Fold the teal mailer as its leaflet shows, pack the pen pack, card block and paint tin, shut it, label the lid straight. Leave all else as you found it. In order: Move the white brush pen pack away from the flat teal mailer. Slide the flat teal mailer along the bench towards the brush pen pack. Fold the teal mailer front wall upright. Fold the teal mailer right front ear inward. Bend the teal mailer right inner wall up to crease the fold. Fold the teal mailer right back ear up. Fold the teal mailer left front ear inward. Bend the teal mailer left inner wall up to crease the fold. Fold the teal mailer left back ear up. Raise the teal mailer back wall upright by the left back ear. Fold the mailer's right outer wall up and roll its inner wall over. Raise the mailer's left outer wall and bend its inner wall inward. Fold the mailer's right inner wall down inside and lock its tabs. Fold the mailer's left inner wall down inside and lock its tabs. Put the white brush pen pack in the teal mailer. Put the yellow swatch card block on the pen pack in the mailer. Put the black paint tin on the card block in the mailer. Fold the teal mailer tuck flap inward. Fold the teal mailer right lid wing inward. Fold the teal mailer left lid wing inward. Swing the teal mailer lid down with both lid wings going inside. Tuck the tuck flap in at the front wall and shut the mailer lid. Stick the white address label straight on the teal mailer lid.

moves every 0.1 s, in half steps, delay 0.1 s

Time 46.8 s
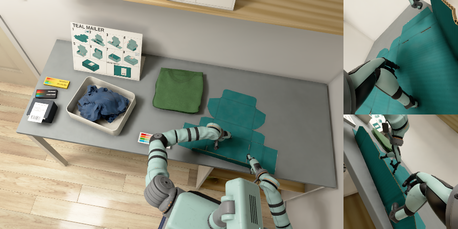C564 R618859352494595529480470593032t512509591i513569591m505537563e650846253 L589871391499600500405499467062t513511602i513409603m505463562e497821367

Li503499499
R500500500
Li502499499
Li502499499
R502502501 Li502499499
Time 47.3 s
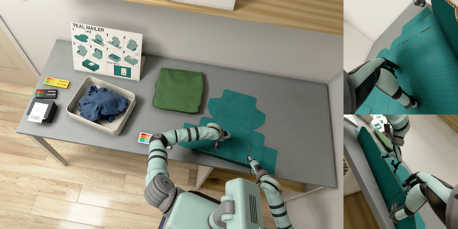C564 R618859351494596528479471593032t512509591i513569591m505537563e651846252 L589871391499600500405499467062t513511602i513409603m505463562e497821367

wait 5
Li503499499
Li503499499
Li503499499
Li503499499
Li503499499
Li503499499
Li503499499
Li503499499
Li503499499
Li503499499
Li503499499
Li503499499
Lt504494501i503498499
hold
hold
hold
hold
Li503499499
Li503499499
hold
hold
hold
hold
R533518497488492497500
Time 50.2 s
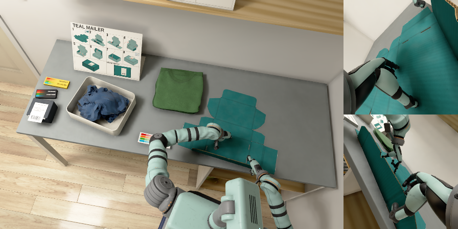C564 R619859351494596528479471593032t512509591i513569591m505537563e651846252 L589871391499600500405499467062t513511602i513409603m505463562e497821367

R561534502477482495500
R555518529483480496500
R529496557494480498500 Li502499499
R500488567498476499500e509482575
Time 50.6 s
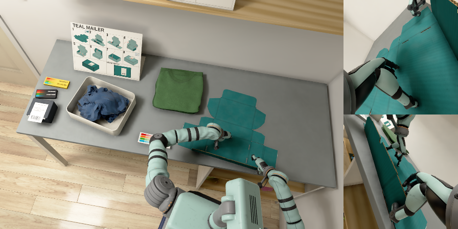C564 R628864355494598517466482593032t512509591i513569591m505537563e660838257 L589871391499600500405499467062t513511602i513409603m505463562e497821367

R475486565500474500500
R455488554500472500500t500501500 Li503499499
R441494540500470500500 Li503499499
R435498522500468500500 Li503499499
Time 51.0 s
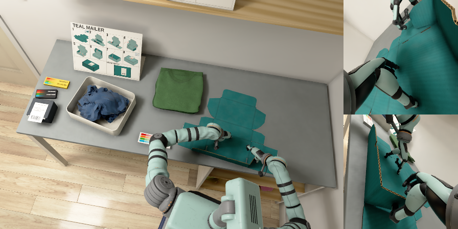C564 R621862368491599515448483584032t512508591i513569591m505537563e661835273 L589871391499600500405499467062t513511602i513409603m505463562e497821367

R435502505500468500500t501501500 Li503499499
R440504490500472500500 Lt504493502i503499499
R446506477501474503500 Li503499499
R455508471501478503500 Li503499499
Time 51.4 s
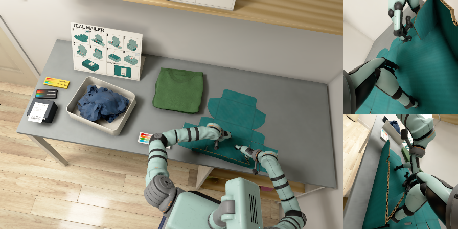C564 R607863368488599512430483569031t512509591i513569591m505537563e657834282 L589871391499600500405499467062t513511602i513409603m505463562e497821367

R465508470500484500500
R479506481
hold
Rt501500499
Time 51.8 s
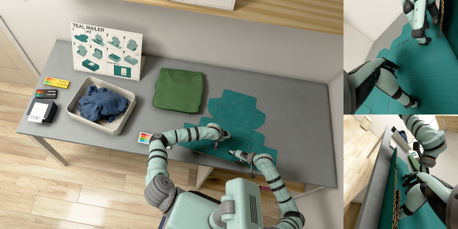C564 R601865363487598511423483562031t513509591i513569591m505537563e656836281 L589871391499600500405499467062t513511602i513409603m505463562e497821367

hold
Lt504494501
R503496502
R520484525500502500500e498492518 Li502499499
R538472551500506500500e500482536 Li502499499
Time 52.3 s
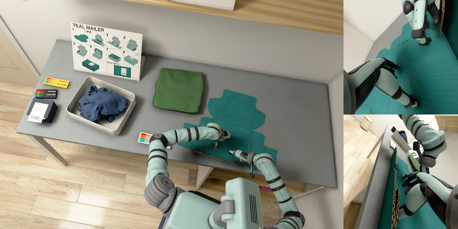C564 R601864363487598511423483562031t513510591i513569591m505537563e656836281 L589871391499600500405499467062t513511602i513409603m505463562e497821367

R547468564t500499500 Li502499499
R556468565500504500500 Lt504495501
R571470541503508502500
R583474511505512503500
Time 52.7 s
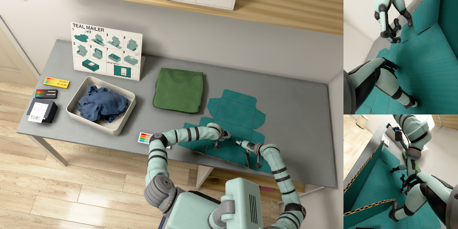C564 R611858376487598511425483564031t513509591i513569591m505537563e657830290 L589871391499600500405499468062t513511602i513409603m505463562e497821367

R591478488507514504500
R593482475507516504500
R592484469507518504500 Li503499499
R589486470506518506500 Li503499499
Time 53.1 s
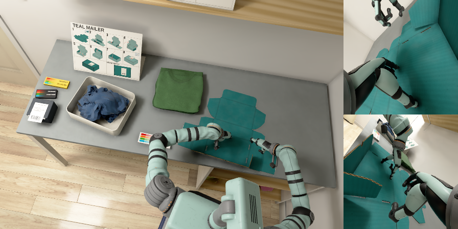C564 R631853375485597517433477571031t513509591i513569591m505537563e664827282 L589871391499600500405499468062t513511602i513409603m505463562e497821367

R586498470504514505500e514502452 Li503499499
R582512472504512505500 Li503499499
R570534476503510502500 Li503499499
R554556483 Li503499499
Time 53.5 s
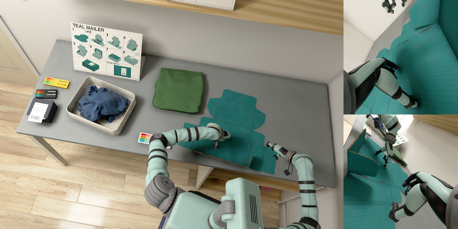C564 R650853369483596523443471577031t513509591i513569591m505537563e668827271 L589871391499600500405499468062t513511602i513409603m505463562e497821367

R542566487500502500500 Li503499499
R534564491 Li503499499
R520538494 Li503499499
Li503498499
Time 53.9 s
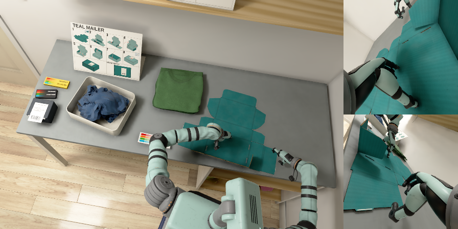C564 R661866366483595524445470578031t513509591i513569591m505537563e665831269 L589871391499600500405499467062t513511602i513409603m505463562e497821367

R500500500
hold
hold
hold
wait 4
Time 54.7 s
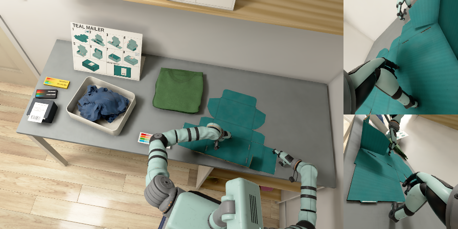C564 R662868365483596524445471578031t513509591i513569591m505537563e665831269 L589871391499600500405499467062t513511602i513409603m505463562e497821367

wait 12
Li504499499
hold
hold
Li503499499
Li503499499
Li503499499
Li503499499
Li503499499
Li503499499
Li503499499
Li503499499
Li503499499
Li503499499
Li503498499
hold
hold
hold
Li502498499
hold
hold
R493510503
R489522502
R492520502
R496512502
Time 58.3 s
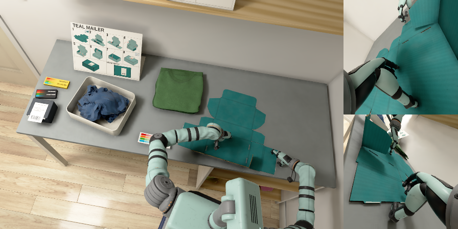C564 R660871366483596524445471578031t513509591i513569591m505537563e664833269 L589871391499600500405499467062t513511602i513409603m505463562e497821367

R493506503
R488506504
R485506505 Li503499499
R485504505 Li503499499
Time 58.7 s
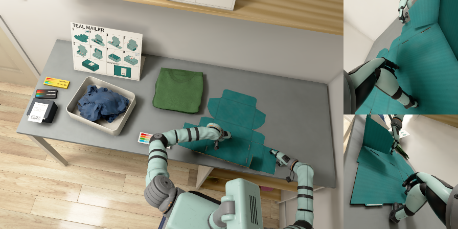C564 R659872366484596524445471578032t511509591i513569591m505537563e663833269 L589871391499600500405499467062t513511602i513409603m505463562e497821367

R487506506 Li503499499
R490504505t504501500 Li503499499
R490502505 Li503498499
R492498505t505502500 Li503498499
R492492505t506503500
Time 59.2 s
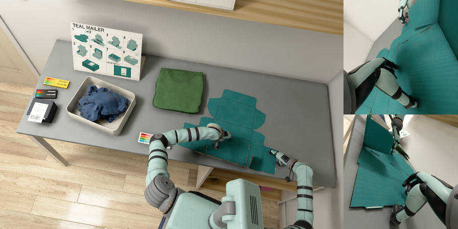C564 R658872366484596523445472578033t509507591i513569591m505537563e663833269 L589871391499600500405499467062t512511602i512409603m505463562e497821367

R492486505
R491480503t507504499
R488478504t507505499
R487474506 Li504498499
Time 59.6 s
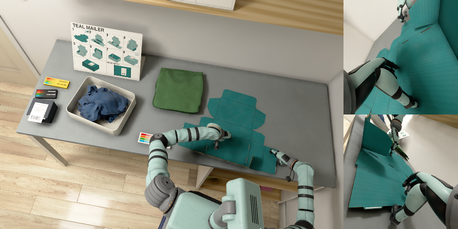C564 R658869366484596524444471578034t510506592i513569591m505537563e664832269 L589871391499600500405499467062t513511602i512409603m505463562e496821367

R481470507t507506498 Li504498499
R476466508 Li504498499
R470468509 Li504498499
R464472512t507506498 Li504498499
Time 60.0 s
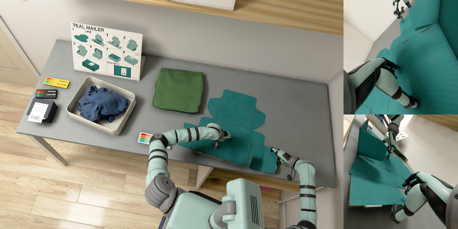C564 R657863367484596524444471578033t511508592i513569591m505537563e666830269 L589871391499600500405499467062t512511602i513410603m505463562e496821367

R460476514 Li504498499
R456482517t507504498 Li504498499
R459486516t506501499 Li504498499
R476478518501498503500t504499500 Li504498499
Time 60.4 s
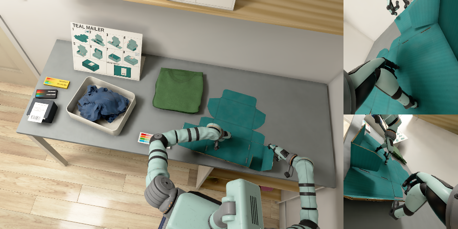C564 R650855369484596523444471578027t515514590i513569591m505537563e667828270 L589871391499600500405499467062t512511602i513409603m505463562e496821367

R493466526502492501500t502497501 Li504498499
R488476552502480501500t497496501 Li503498499
R477498576500472500500t495496501 Li503498499
R474512588500470500500t495497501 Li503498499
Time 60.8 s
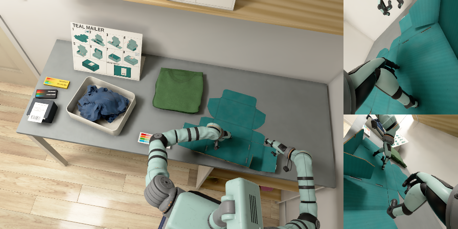C564 R646851376481596522438471573029t518512590i513569591m505537563e666825280 L589871391499600500406499467062t513511602i514409603m505463562e496821367

R477522583500470500500 Li503498499
R495536559501478498500
R513552535501488498500 Li502498499
R525560516501494498500
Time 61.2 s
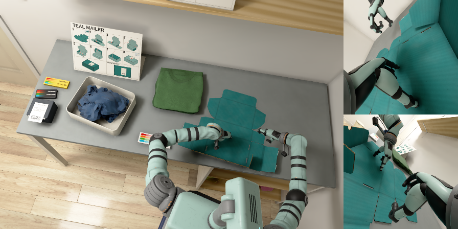C564 R642856393476596517424470558032t513509591i513569591m505537563e655819303 L589871391499600500405499467062t514511602i514409603m505463562e497821367

R529558507 Li502498499
R518536502 Li502498499
Li502498499
Li502498499
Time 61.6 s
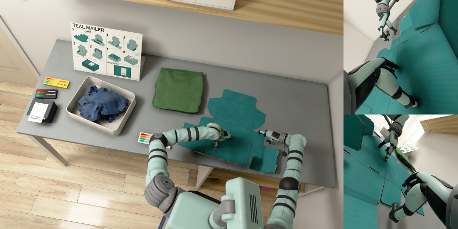C564 R646868395475595517423470556032t513509591i513569591m505537563e647812315 L589871391499600500405499467062t513511602i513409603m505463562e496821367

hold
hold
hold
hold
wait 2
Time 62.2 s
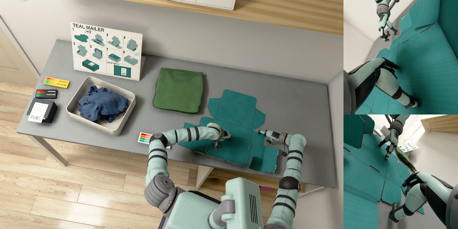C564 R647868395476596517423471556032t513509591i513569591m505537563e647812315 L589871391499600500405499468062t513511602i513409603m505463562e496821367

hold
hold
Li502499499
Li502499499
Li502499499
Li502499499
Li502499499
Li502499499
Li502499499
Li502499499
Li502499499
Li502499499
Li502499499
Li502499499
Li502499499
Li502499499
Li502499499
Li502499499
Li502499499
Li502499499
hold
hold
hold
Li503499499
Li503499499
Li503499499
Li502499499
Li502499499
Li502499499
Li502499499
Li502498499
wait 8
Li503499499
hold
hold
Li502499499
Li502499499
Li502499499
Li502499499
Li502499499
Li502499499
Li502499499
hold
hold
R500504500500510500500
R502512501500520500500
R504514501500524500500 Li502499499
R503512502500524500500
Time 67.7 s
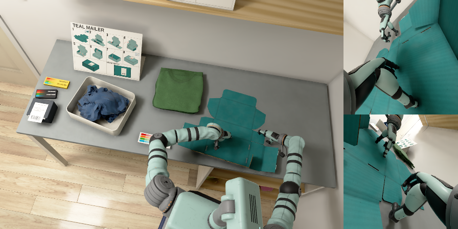C564 R647870396478596519429471564032t513509591i513569591m505537563e649817310 L589871391499600500405499468062t513511602i513409603m505463562e497821367

R500512500502514501500
R497510501 Li503499499
R492506502500502500500 Li503499499
R489506502 Li503499499
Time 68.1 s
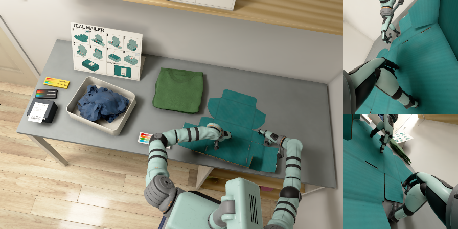C564 R647872396480596521435471570032t513509591i513569591m505537563e650822306 L589871391499600500405499468062t513511602i513409603m505463562e497821367

R486506503 Li503499499
R486506503 Li503499499
R489506502 Li503499499
Li503499499
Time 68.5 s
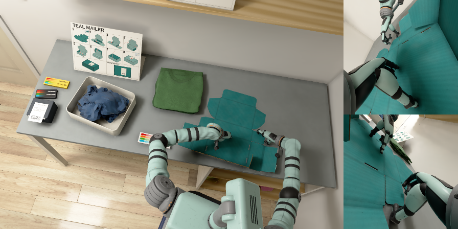C564 R645872396481596521435472570033t510508591i513569591m505537563e650822305 L589871391499600500405499468062t513511602i513409603m505463562e497821367

R492502502 Li503499499
R492498502t504502499 Li503499499
R493494503 Li503499499
R492488505t505503499 Li503498499
R491480503t506503499 Li503498499
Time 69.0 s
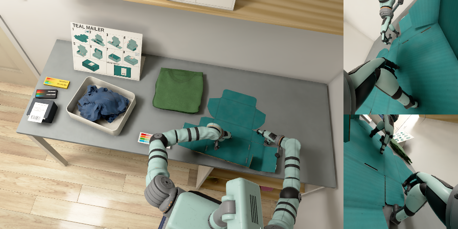C564 R645871396481596521435472570033t510507591i513569591m505537563e650823305 L589871391499600500405499467062t513511602i513410603m505463562e496821367

R488476504t506504499 Li503498499
R485474505 Li503498499
R481472504 Li503498499
R474470507t507504498 Li503498499
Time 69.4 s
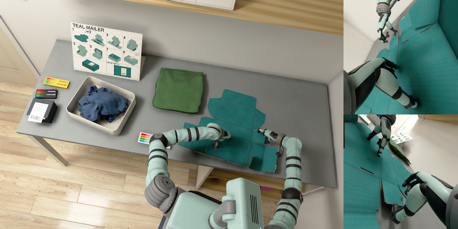C564 R645867397481596521435471570033t511508592i513569591m505537563e652822304 L589871391499600500405499468062t513511602i513410603m505463562e496821367

R470470509 Li503498499
R465474510t508504499 Li503498499
R461478513 Li503498499
R457486515t508502499 Li503498499
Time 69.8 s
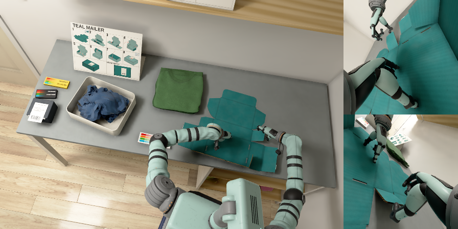C564 R641859398481596521434472570030t511510591i513569591m505537563e654821303 L589871391499600500405499467062t512511602i513410603m505463562e496821367

R457492515 Li503498499
R455500514t506499500 Li503498499
R465502510t505496501 Li503498499
R507496497t503494501 Li503498499
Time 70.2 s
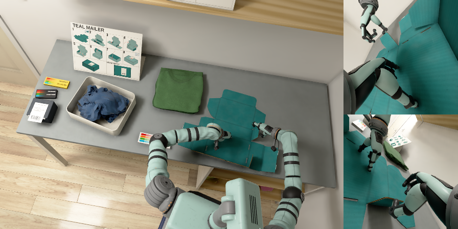C564 R633854401481596521435471570025t516515589i513569591m505537563e652820305 L589871391499600500405499467062t513511602i513409603m505463562e497821367

R550490482t502492501 Li503498499
R567504477t500495501 Li503498499
R564530479t496498500
R542550487t495500500
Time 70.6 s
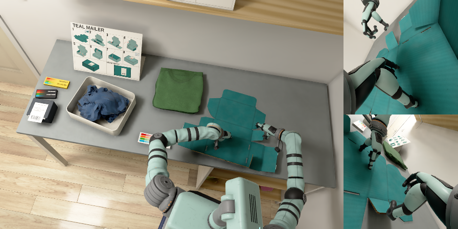C564 R640854398480596521435471570032t518509591i513569591m505537563e655820303 L589871391499600500405499467062t513511602i513409603m505463562e496821367

R518560495t495501500
R493550503 Li502498499
R477528509
R467500510
